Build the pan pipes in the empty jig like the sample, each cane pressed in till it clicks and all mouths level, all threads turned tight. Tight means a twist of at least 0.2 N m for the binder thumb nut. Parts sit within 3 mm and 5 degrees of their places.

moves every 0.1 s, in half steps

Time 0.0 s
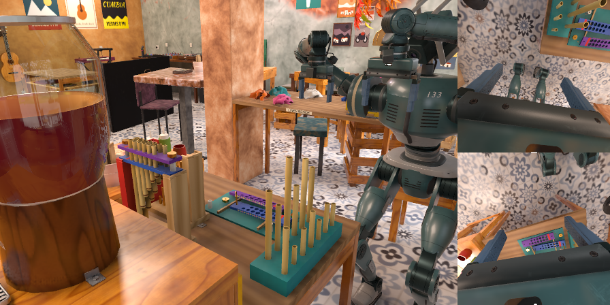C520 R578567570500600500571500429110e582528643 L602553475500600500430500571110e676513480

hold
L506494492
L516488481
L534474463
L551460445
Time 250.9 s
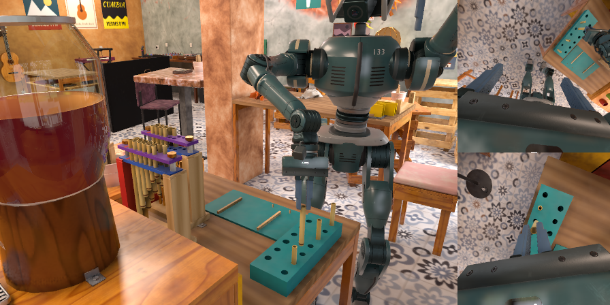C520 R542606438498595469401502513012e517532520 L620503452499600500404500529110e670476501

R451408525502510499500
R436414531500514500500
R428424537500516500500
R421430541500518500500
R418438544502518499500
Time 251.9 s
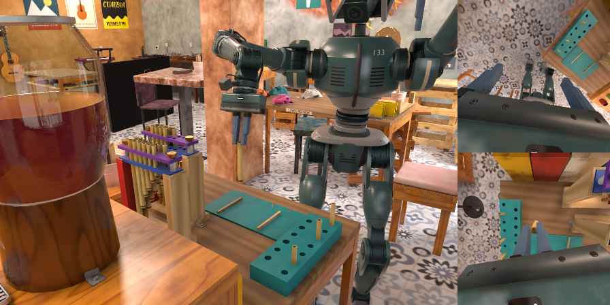C520 R501571461489595471410502543012e494513548 L620503452499600500404500529110e670477501

R419450558503522500500
R420450560500520500500
R421450561500520500500
R419450562500522500500
R422450563501520502500
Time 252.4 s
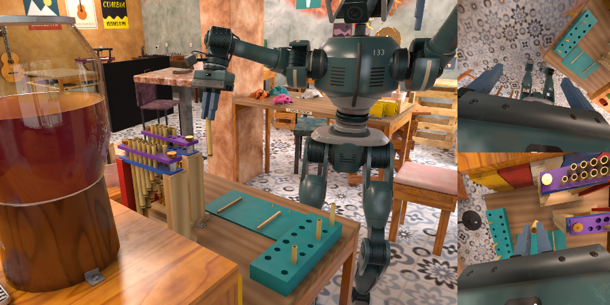C520 R480558477483595474420502560012e488512564 L620503452499600500404500529110e670476501

R423448567501520502500
R426448568500522500500
R427450569500522500500e493496545
R428452571500522500500e494496543
R427454574501522502500e496500542
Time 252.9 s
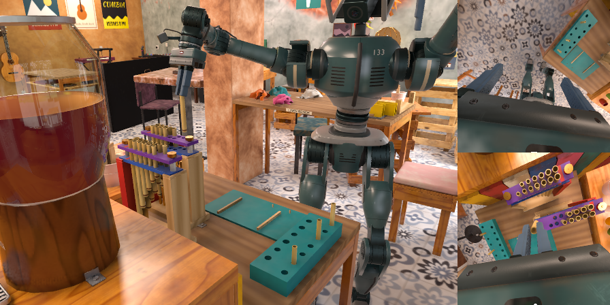C520 R460544495478595478433502574012e485512577 L620503452499600500404500529110e670476501

R432468573501520502500
R437488570502520499500
R451508555500516500500
R472526530500508500500
R489526513501504502500
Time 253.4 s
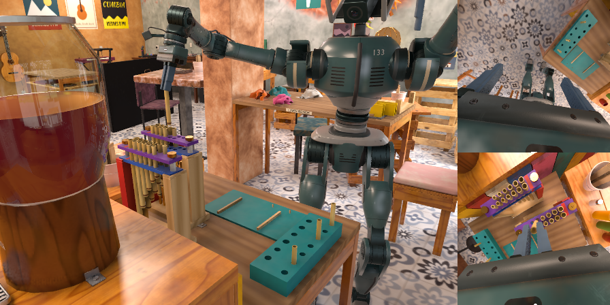C520 R447545509476595481443502582012e483516586 L620503452499600500404500529110e670476501

hold
hold
hold
R499516498
R500534497
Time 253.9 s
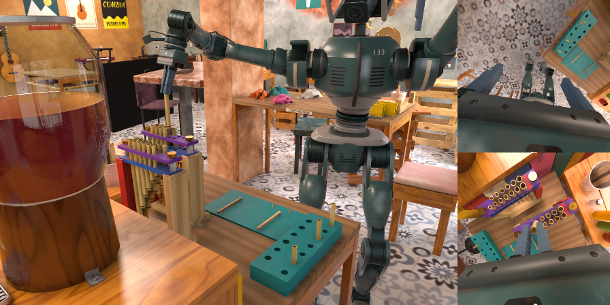C520 R447547509475595482443501582012e483517587 L620503452499600500404500529110e670476501

R500548500
R500554500
R500560500
R500562500
R500564500
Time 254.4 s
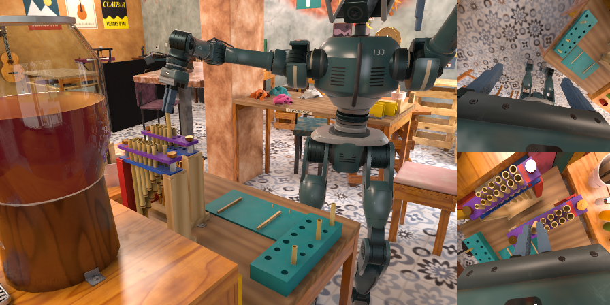C520 R447562509475595482444501583012e482522589 L620503452499600500404500529110e670476501

R501568502
R501558502
R500544500
R500524500
hold
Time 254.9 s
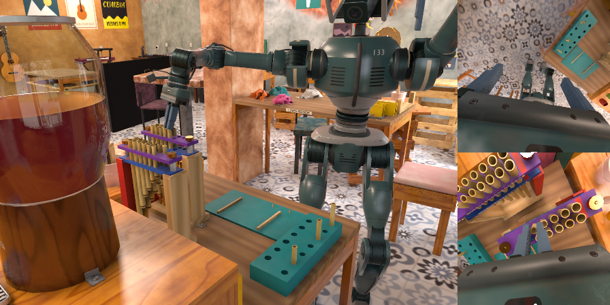C520 R447574509475595482444501583012e482526591 L620503452499600500404500529110e670476501

hold
hold
R500498500500500500516
hold
hold
hold
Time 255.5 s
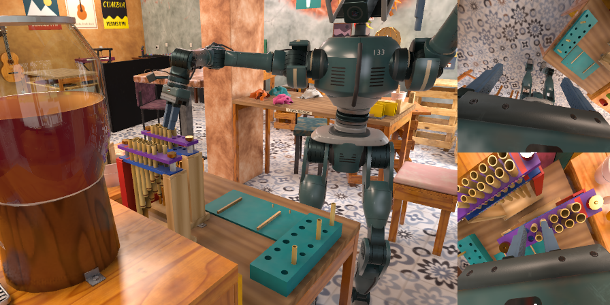C520 R447574509475595482444501583028e482526591 L620503452499600500404500529110e670476501

R500492497
R500476497
R513464491500496500500
R537462479500490500500
R562478463500484500500
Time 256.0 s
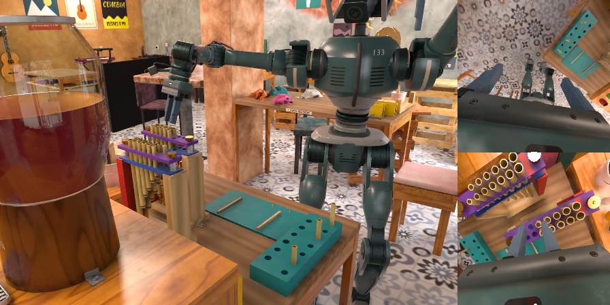C520 R451568507476595481441501581028e482524590 L620503452500600500404500529110e670476501

R583504451500478500500e502482479
R592528447500474500500
R593538451500476500500
R595546454502476499500
R595546454502476499500
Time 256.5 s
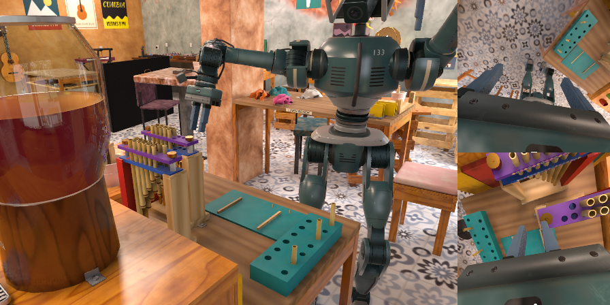C520 R474574494480595477425501567028e482521582 L620503452500600500404500529110e670476501

R596548456500476500500
R597546460499476498500e507490455
R598546465499474498500e510490451
R599546466499474498500e512492447
R600548468500476500500
